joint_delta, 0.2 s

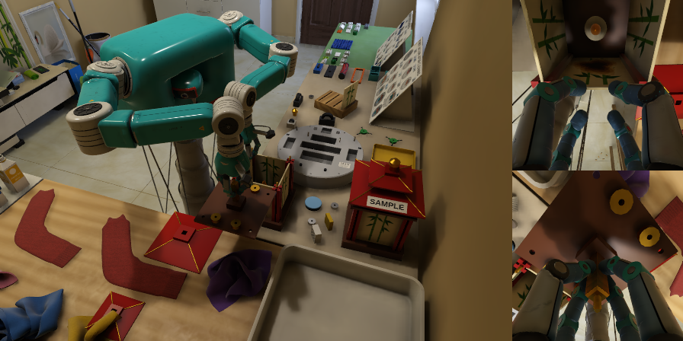R joints 86 57 -71 83 96 -94 -154, 532 -271 272, 1 0 -100, -95 -31 0, 7, tips 0 -11 122, 11 0 123, 0 9 123, -10 0 122. L joints 91 5 -68 72 -96 93 56, 410 -98 205, 0 0 -100, 89 -45 1, 35, tips 0 24 123, 25 0 123, 0 -24 123, -25 0 123. Torso joints 448. Base. Camera 967 -697 872, -49 57 -66, 78 63 -2

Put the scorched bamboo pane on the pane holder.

R501500501500501499500493t500526481i464502468m499467471r533502472 L481497484502487483500501t500500500i500500500m500500500r500500501 B500500500
